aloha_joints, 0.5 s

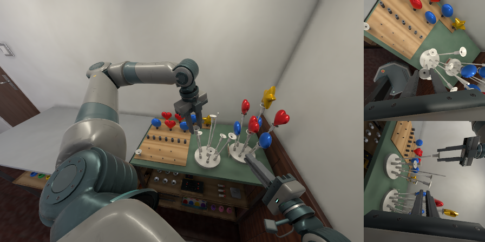R joints 10 2 -24 138 -141 66 -106, 499 86 240, 52 84 -12, 6 10 99, 9. L joints 111 71 -94 136 98 -87 -33, 450 323 278, 19 -8 -98, 97 -14 20, 37. Torso joints 703. Base. Head 46 38. Camera 113 64 651, 54 57 -62, 72 -69 0
[1.940, 1.237, -1.640, 2.369, 1.713, -1.522, -0.580, 0.29, 0.180, 0.038, -0.414, 2.403, -2.452, 1.155, -1.844, 0.07, 0.703, 0.000, 0.000, 0.000, 0.806, 0.663]

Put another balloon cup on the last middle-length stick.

[1.902, 1.236, -1.658, 2.392, 1.643, -1.494, -0.562, 0.29, 0.180, 0.039, -0.414, 2.403, -2.452, 1.154, -1.844, 0.08, 0.703, 0.000, 0.000, 0.000, 0.803, 0.663]
